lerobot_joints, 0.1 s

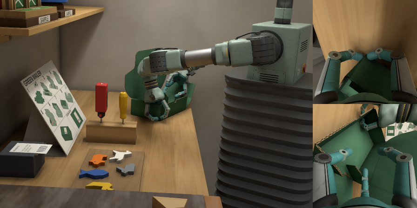R joints 61 48 -74 84 -70 57 150, 553 -137 953, 14 83 -53, 86 16 48, 68, tips 0 -42 144, 36 21 145, -37 21 144. L joints 78 12 -100 66 -114 104 76, 493 67 867, -33 2 -94, 54 83 -17, 10, tips 0 15 130, 9 -8 131, -12 -4 132. Torso joints 426. Base. Camera -312 1636 1438, 45 -85 -27, -88 -48 5
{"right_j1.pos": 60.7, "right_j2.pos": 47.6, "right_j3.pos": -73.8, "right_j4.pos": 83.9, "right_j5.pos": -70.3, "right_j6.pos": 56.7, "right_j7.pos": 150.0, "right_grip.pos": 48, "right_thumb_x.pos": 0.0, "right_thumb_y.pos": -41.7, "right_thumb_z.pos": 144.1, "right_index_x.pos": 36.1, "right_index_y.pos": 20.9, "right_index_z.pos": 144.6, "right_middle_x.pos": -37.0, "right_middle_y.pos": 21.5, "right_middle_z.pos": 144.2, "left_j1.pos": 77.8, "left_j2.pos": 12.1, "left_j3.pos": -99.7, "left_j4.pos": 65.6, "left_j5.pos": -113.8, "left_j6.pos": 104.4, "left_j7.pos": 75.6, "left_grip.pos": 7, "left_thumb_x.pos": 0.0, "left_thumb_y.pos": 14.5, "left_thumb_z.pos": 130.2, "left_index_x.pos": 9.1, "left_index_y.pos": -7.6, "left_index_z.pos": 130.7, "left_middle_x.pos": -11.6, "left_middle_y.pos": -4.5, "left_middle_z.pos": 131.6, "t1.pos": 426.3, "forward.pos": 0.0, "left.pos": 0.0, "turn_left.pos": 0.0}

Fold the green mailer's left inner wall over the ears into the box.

{"right_j1.pos": 59.6, "right_j2.pos": 47.0, "right_j3.pos": -73.6, "right_j4.pos": 82.2, "right_j5.pos": -69.2, "right_j6.pos": 57.7, "right_j7.pos": 148.4, "right_grip.pos": 52, "right_thumb_x.pos": 0.0, "right_thumb_y.pos": -44.3, "right_thumb_z.pos": 144.3, "right_index_x.pos": 36.4, "right_index_y.pos": 21.1, "right_index_z.pos": 144.6, "right_middle_x.pos": -45.0, "right_middle_y.pos": 14.5, "right_middle_z.pos": 145.2, "left_j1.pos": 76.6, "left_j2.pos": 10.1, "left_j3.pos": -100.9, "left_j4.pos": 61.2, "left_j5.pos": -113.1, "left_j6.pos": 105.0, "left_j7.pos": 72.3, "left_grip.pos": 0, "left_thumb_x.pos": 0.0, "left_thumb_y.pos": 9.5, "left_thumb_z.pos": 128.3, "left_index_x.pos": 3.1, "left_index_y.pos": -1.6, "left_index_z.pos": 125.7, "left_middle_x.pos": -2.6, "left_middle_y.pos": -1.5, "left_middle_z.pos": 125.6, "t1.pos": 425.6, "forward.pos": 0.1, "left.pos": 0.0, "turn_left.pos": 0.0}
